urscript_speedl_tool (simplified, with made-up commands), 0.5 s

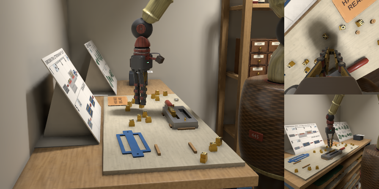R -3 294 1198, -1 100 0, 48 0 88, 14. Base. Camera 1197, 0 22 97, 100 1 0

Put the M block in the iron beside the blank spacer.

speedl(in_tool([-0.167, -0.066, -0.060, -0.01, 0.00, 0.95]), a=5)
rq_move(236)
set_base([0.000, 0.000, 0.000])
